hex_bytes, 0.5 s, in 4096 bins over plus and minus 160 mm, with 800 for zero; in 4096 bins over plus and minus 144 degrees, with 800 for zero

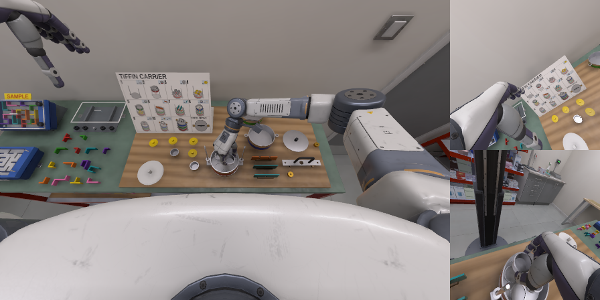R 18 591 255, 17 97 -19, -73 -1 -69, 23, tips 15 20 124, 16 70 125, 6 45 63, -10 42 56, -22 42 51. L -341 208 321, 0 100 0, 1 0 -100, 96, tips 15 12 123, 21 -106 124, 4 -106 125, -13 -107 122, -28 -104 102. Base. Head 0 63. Camera 718, 0 89 45, 100 0 0

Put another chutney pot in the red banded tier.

7577C9A9A8028017F4EAE800800800800800800800800800800800800800800800800800800800800800000800800800800800800800800800800800800800800800800800800800800
